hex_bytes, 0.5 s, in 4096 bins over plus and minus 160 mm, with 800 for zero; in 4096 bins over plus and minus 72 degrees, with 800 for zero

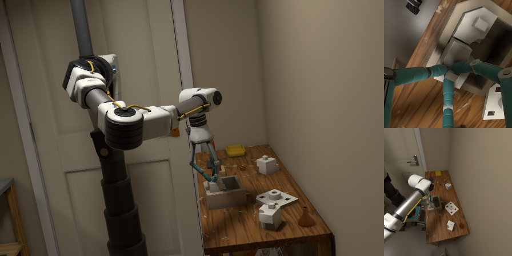R 5 531 1414, 11 99 3, 99 -11 4, 9, tips 0 -8 198, 10 6 199, -11 7 198. Base. Camera 633, -3 23 97, 99 12 0

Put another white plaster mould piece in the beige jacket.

7FE7E28D0800800800FFF80080080080080080080D7F4800800800800
